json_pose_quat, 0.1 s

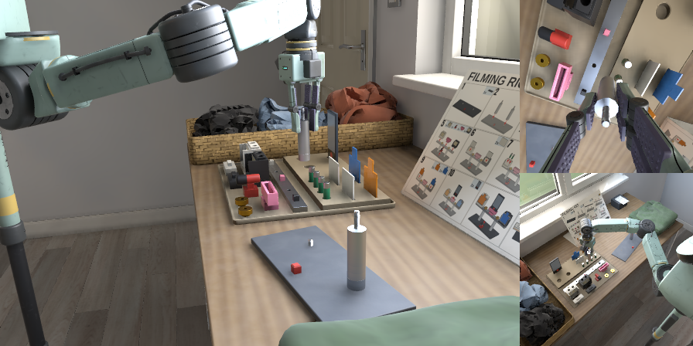R 749 75 169, 0 1 -100, 94 35 0, 24. Base. Camera 464 -927 376, 17 94 -29, 98 -19 -5
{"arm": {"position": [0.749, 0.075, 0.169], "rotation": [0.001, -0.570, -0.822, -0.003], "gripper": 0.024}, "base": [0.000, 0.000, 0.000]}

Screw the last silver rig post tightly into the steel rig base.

{"arm": {"position": [0.734, 0.012, 0.168], "rotation": [0.002, -0.439, -0.899, -0.001], "gripper": 0.014}}
